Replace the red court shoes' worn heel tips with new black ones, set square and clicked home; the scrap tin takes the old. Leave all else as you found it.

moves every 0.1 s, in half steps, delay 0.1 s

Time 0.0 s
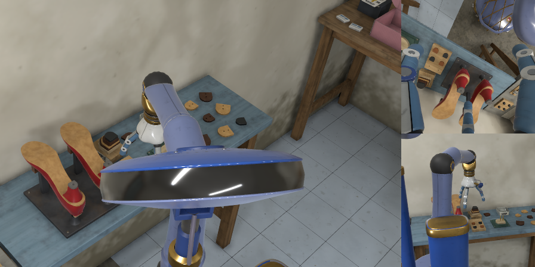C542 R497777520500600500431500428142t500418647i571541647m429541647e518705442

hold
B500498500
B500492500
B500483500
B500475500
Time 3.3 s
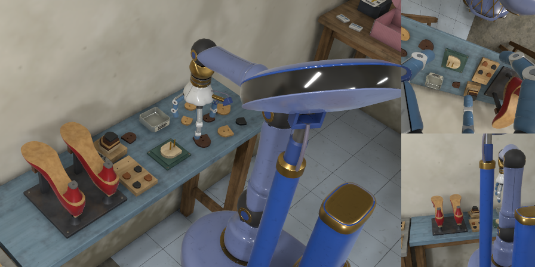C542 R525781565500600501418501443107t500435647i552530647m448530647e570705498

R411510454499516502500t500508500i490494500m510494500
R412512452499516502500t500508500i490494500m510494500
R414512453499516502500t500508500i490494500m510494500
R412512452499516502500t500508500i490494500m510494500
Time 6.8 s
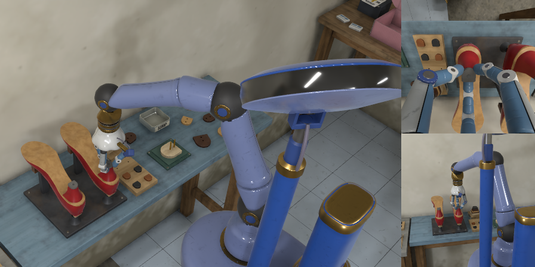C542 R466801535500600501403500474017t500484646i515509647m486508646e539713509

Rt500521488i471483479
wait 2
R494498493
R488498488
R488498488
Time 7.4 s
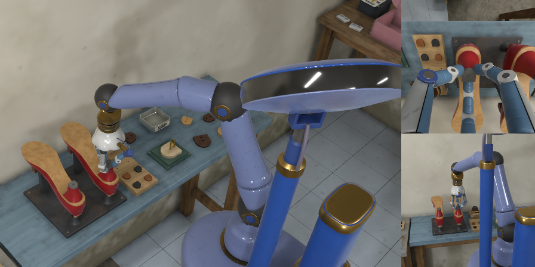C542 R466801534500600501403500474017t500484646i515509647m486508646e539713509

R491494491t500524486i470483477m529485479
R492490492t500528483i468482474m532485475
R492484492t500531480i466480470m535484471
R494478493t500532479i465479468m536483469
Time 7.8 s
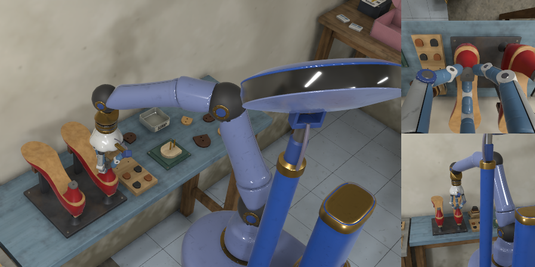C542 R465800534501600501403501475017t500482646i514508646m486506646e538713509

R496474494i464479467m536481468
R502466501
R509472509
R510484511t500526485i469480475m531484476
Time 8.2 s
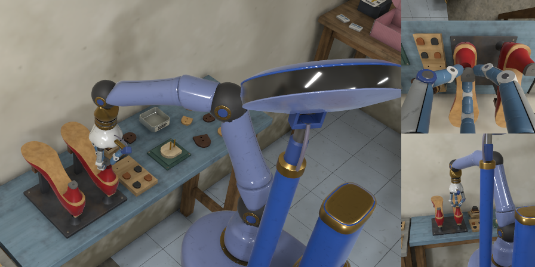C542 R465795533500600501403500474016t500483646i514509646m486506646e540712508

Rt500522488i473482479m527486480
hold
hold
R506492520
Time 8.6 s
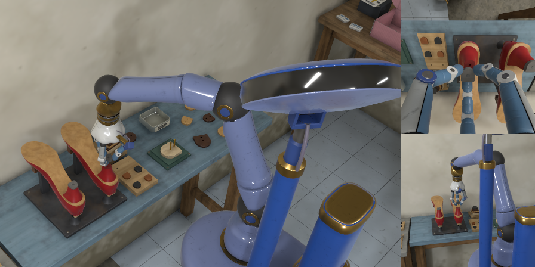C542 R466794534500600501403500474017t500483646i514509647m486506646e541712508

R514486543
R520492564
R526500579
R528510589
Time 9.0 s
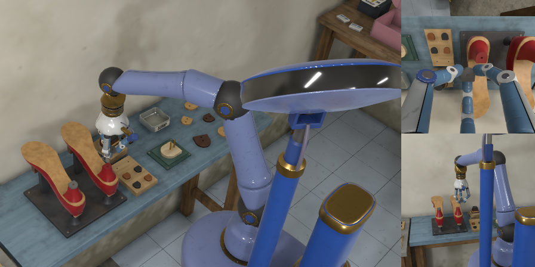C542 R469792543500600501403500474017t500483646i514509647m486506646e542712510

R529518594
R529522594
R529524594t500524486i471481477m529485478
R531524594t500523488i473482479m527486481
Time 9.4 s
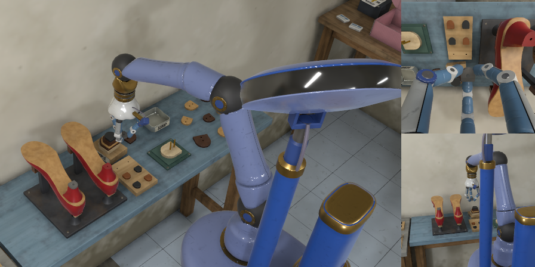C542 R475795563500600500403500474017t500483646i514509647m486506646e540714518

R529524594t500524487i471481477m529485479
R529526594t500527484i468480473m532483474
R530526592t500530482i465478469m534482471
R530524592t500531480i464477467m536481469
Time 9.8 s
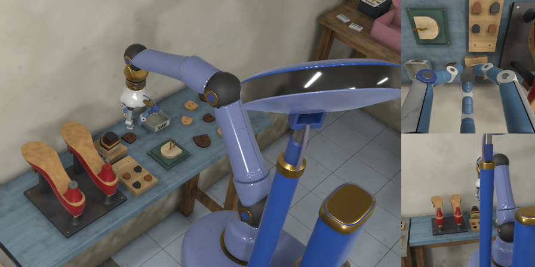C542 R482801584500600500403500474017t500483646i514509646m487506646e538720528

R529524594
R529526594
R530526592
R530526592
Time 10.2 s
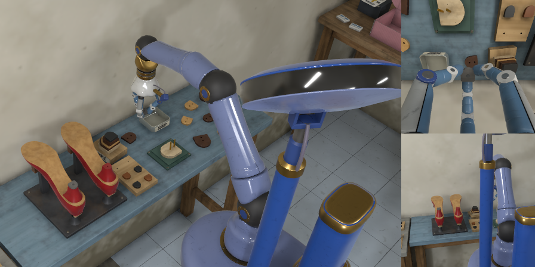C542 R489807605500600500403500474016t500483646i514509646m487506646e536728541

R528530589
R526544586
R522556575
R516568553
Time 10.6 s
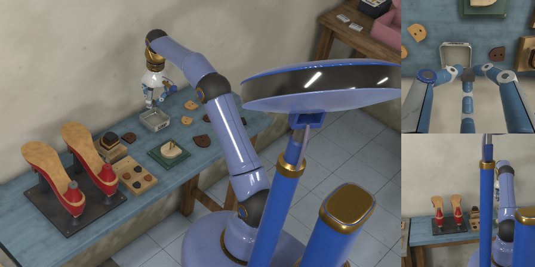C542 R495814625500600500403500474016t500483646i514509646m487506646e536742555

R510576531
R503566512
R499548502
R498524499
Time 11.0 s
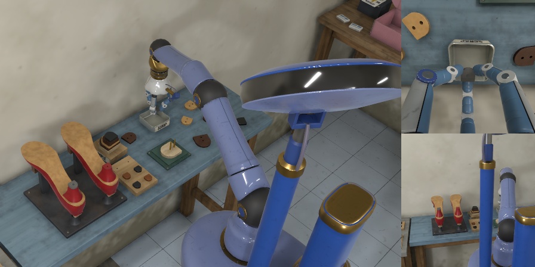C542 R498830633500600500403500474016t500483646i514509646m487506646e535753562

Rt500528483i466478470m534483472
Rt500523488i472481478m528486480
Rt500522488i473482479m527487481
R500500500t500517491i479485485m521489486
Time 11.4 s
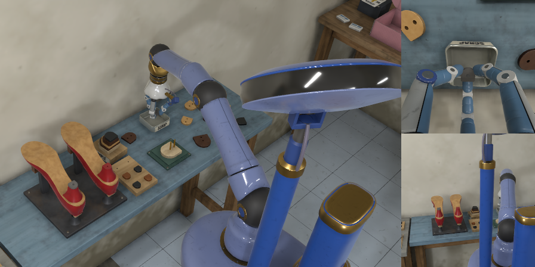C542 R498833633500600501403500474017t500483646i514509647m487507646e535753562

R500508500t500506497i492495496m508496496
R501516498t500500499i500501500m499500500
R501514498t500499500i500501500
R500506500t500499500i501501500m499501500
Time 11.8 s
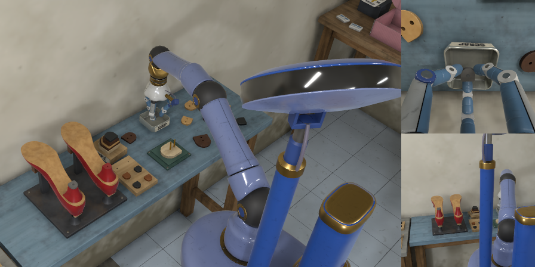C542 R498835633500600501403500474021t500481646i516510647m485507646e535754562

Rt500498500m499501500
Rt500496499i504502499m496503499
Rt500496500i504502499m496503500
Rt500498500i503501499
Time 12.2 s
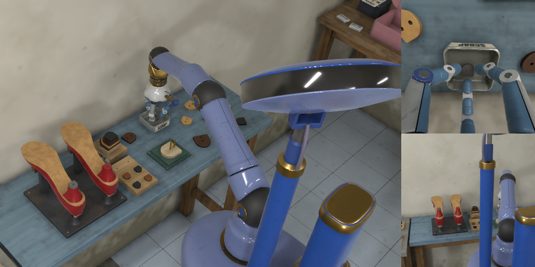C542 R498835633500600501403500474026t500478646i518511647m482509646e535754562

Rm498502501
R500496500t500497500i504501500m496503500
R500476500t500494500i506503500m494504500
R499452497
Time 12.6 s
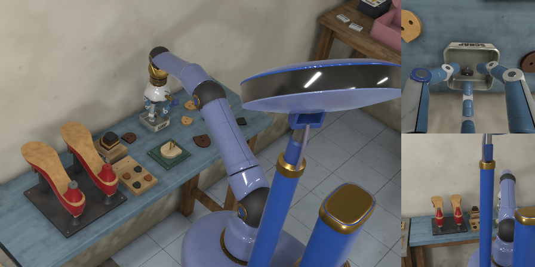C542 R498834633500600501403500474034t500475646i521513646m478512646e535754562

R494430484
R486418468
R477426444
R468440425
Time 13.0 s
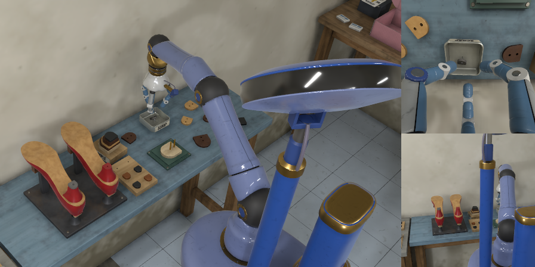C542 R496819628500600501403500474043t500470646i526515646m474515646e535747558

R461454411
R459464405
R459468405
R459470405e491460441
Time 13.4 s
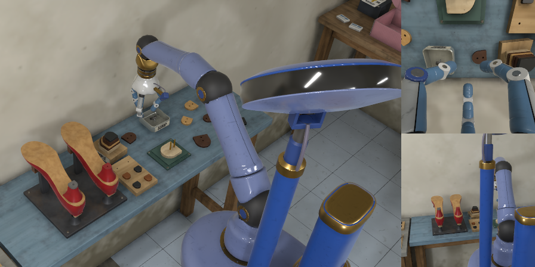C542 R487809608500600502403500474043t500470646i526515646m474515646e535732545

R459470405
R459470405
R459470405
R459470405
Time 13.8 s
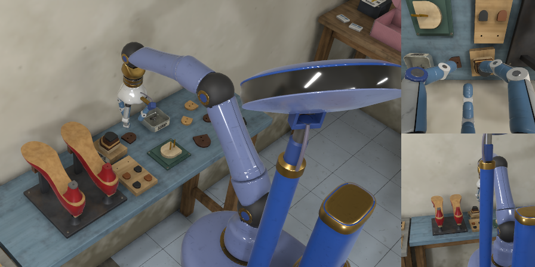C542 R477803587500600501403500474043t500470646i526515646m474515646e534723532

R459470405
R459470405
R459470405
R461470406
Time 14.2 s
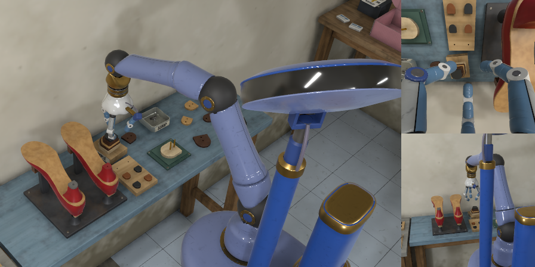C542 R468796566500600501403500474043t500470646i526515646m474515646e534719521

R459472405
R457474404
R459480405
R460488403
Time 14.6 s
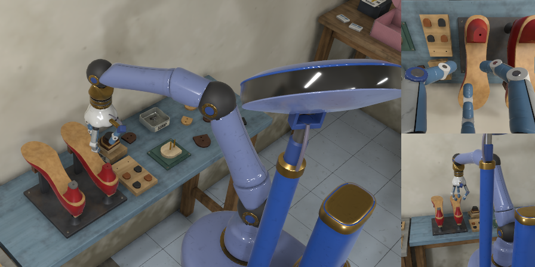C542 R458790545500600501403500475043t500470646i526515646m474515646e533717514

R458500403
R459512405
R463518416
R468518429
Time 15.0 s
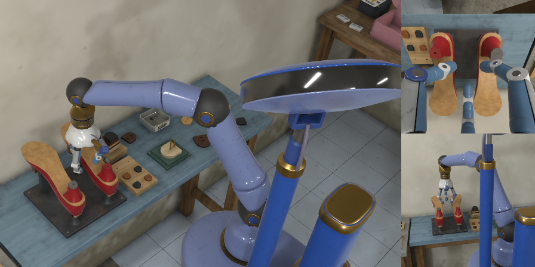C542 R449791523500600501403500474043t500470646i526515646m474515646e529718508

R477516448
R485510465
R493504482
hold
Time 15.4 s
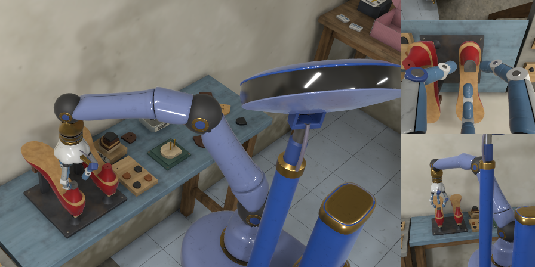C542 R444794513500600501403500474043t500470646i526515646m474515646e525720504

hold
hold
R500518500498500499500t500504500i497498500m504498500
R499536502
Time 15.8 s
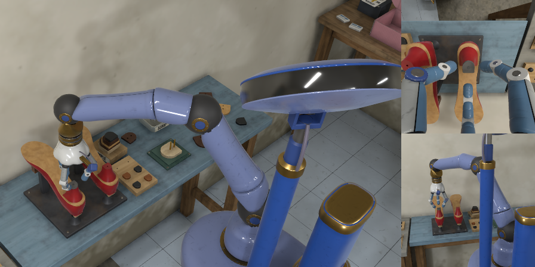C542 R444794513500600500403500474043t500471646i526515646m474515646e524720504

R499532502t500504500m504498500
R502518501t500504500i497498500m504498500
R502508501t500504500i497498500m504498500
Rt500504500i497498500m504498500
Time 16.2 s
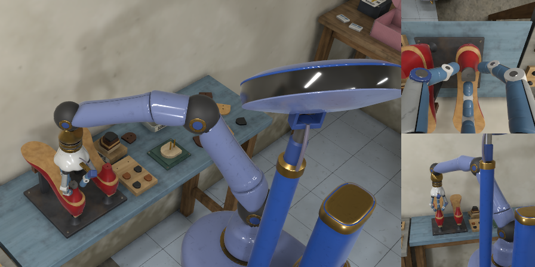C542 R444801513500600500403500474033t500476646i522513646m479512646e523721505

Rt500504500i497498500m504498500
Rt500504500i497498500m504498500
Rt500504500i497498500m504498500
Rt500504500i497498500m504497500
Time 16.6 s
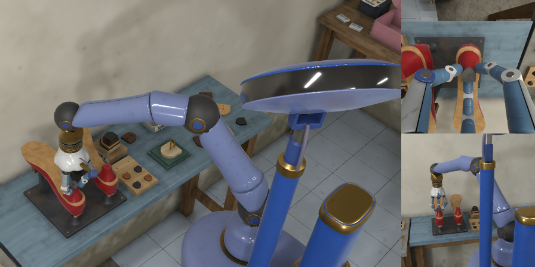C542 R444801513500600500403500474023t500481646i518510646m484510647e523721505

Rt500499500i496498500m504497500
Rt500505498i493496497m507496496
Rt500517491i479488487m522487485
Rt500528483i467482474m533481472
Rt500530480i465480470m535480468
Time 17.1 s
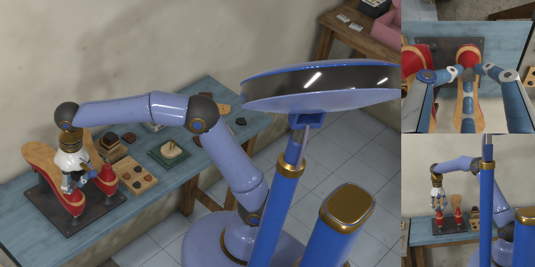C542 R444801513500600500403500474017t500484646i516509646m487507646e523721505

Rt500529481m534480469
Ri466479471m534480470
hold
R498498499
R494498493
R489498486
R490496487
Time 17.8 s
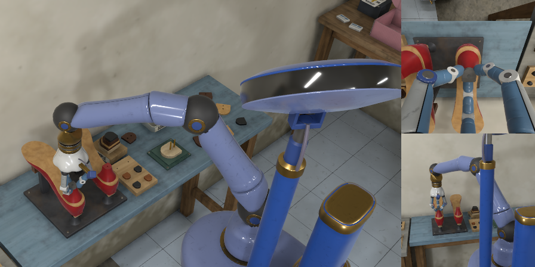C542 R443801512500600500403500475016t500484645i515510645m487507645e523721505

R491494490499500502500
R491490490
R493484490i468480472m535483470
R495478491
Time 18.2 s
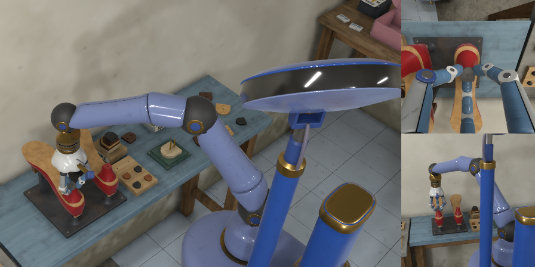C542 R443801512501600500403501475017t500482646i514508645m487505645e522722504

R496472494i467481471m535482469
R502466501
R509470509
R509484510
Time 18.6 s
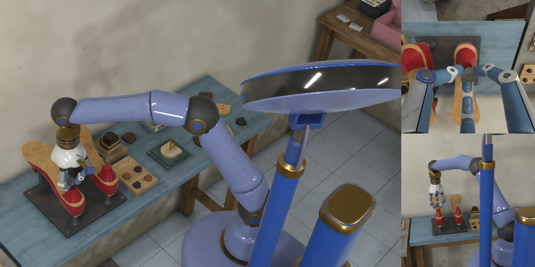C542 R443795511500600500403500475016t500483646i514510645m487506645e523721504

R505494504
hold
hold
R508498521
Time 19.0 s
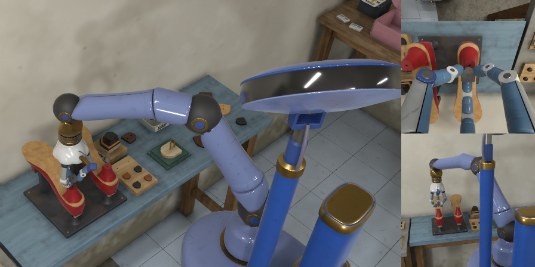C542 R444794513500600500403500475016t500483646i514510645m487506645e524720504

R518496543
R530492566
R537490580
R539490589i468478471m535482469
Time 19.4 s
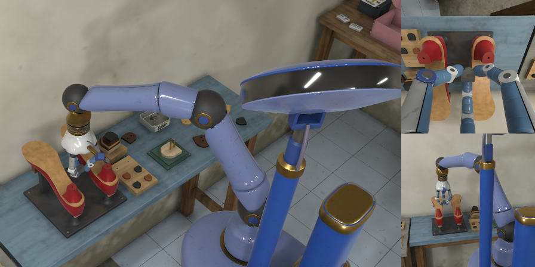C542 R449793524500600500403500475016t500483646i514510645m487506645e527719507

R539492594
R541496595
R541502595
R541508595
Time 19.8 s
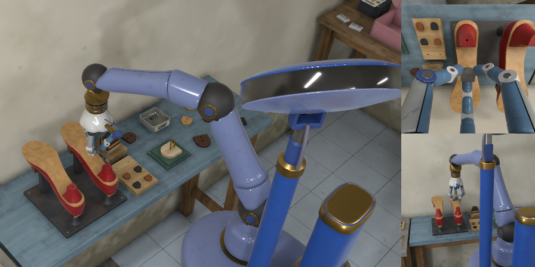C542 R458791544500600499403499475016t500483646i514509645m487506645e532717513

R541514595
R539520594
R538522591
R540524592
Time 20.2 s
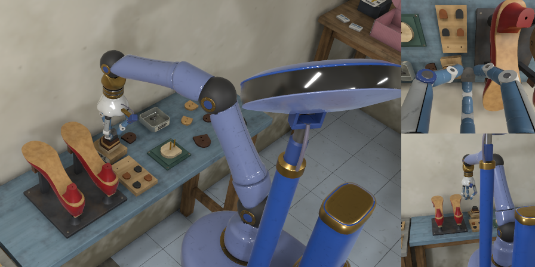C542 R467795565500600499403500475016t500483646i514509645m487506645e534718520

R540526592
R540526592
R540526592
R540526592
